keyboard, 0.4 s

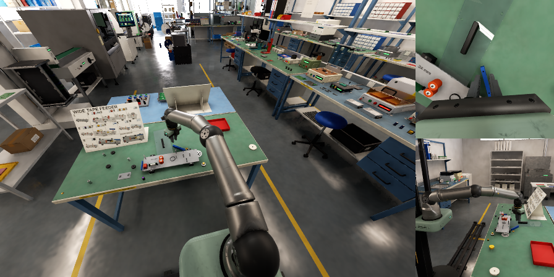R -239 687 699, -10 99 7, 57 0 82, 19. Base. Camera 1566, 0 70 72, 100 0 0

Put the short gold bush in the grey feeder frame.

> d19 r5 s4 k1 e16 l1 z8
